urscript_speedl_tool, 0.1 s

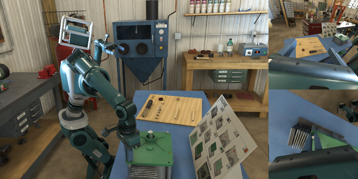R -41 545 643, 0 100 -1, -50 1 87, 9. L -137 291 1554, 78 24 -58, -61 12 -78, 110. Base. Camera 682, -1 37 93, 100 4 0

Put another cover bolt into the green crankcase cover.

speedl(in_tool([-0.002, -0.005, 0.001, 0.02, -0.01, 1.09]), a=5) # right
rq_move(211) # right
speedl(in_tool([0.000, 0.000, 0.000, 0.00, 0.00, 0.00]), a=5) # left
rq_move(0) # left
set_base([0.000, 0.000, 0.00])
